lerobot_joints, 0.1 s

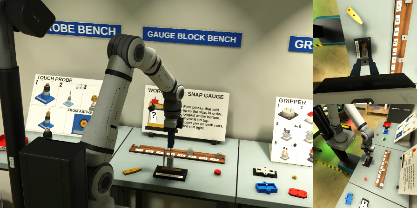R joints 18 21 110 0 49 70, 520 -152 143, 0 0 -100, 100 3 0, 23. Torso joints 502. Camera -891 -437 847, 91 23 -35, 25 -97 3
{"j1.pos": 18.2, "j2.pos": 21.2, "j3.pos": 109.9, "j4.pos": -0.1, "j5.pos": 48.8, "j6.pos": 70.0, "grip.pos": 21, "t1.pos": 502.0}

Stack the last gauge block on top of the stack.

{"j1.pos": 18.2, "j2.pos": 21.8, "j3.pos": 110.2, "j4.pos": -0.1, "j5.pos": 47.9, "j6.pos": 70.0, "grip.pos": 0, "t1.pos": 502.0}
